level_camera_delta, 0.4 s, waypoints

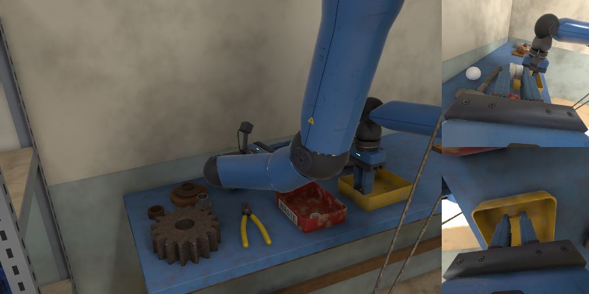R 362 558 939, 0 100 0, -38 1 93, 21. L 162 419 926, 87 0 49, 49 0 -87, 23. Base. Camera 595, -3 40 92, 100 7 0

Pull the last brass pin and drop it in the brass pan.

R500516500500500500479 L500500500500500500477 B500500500
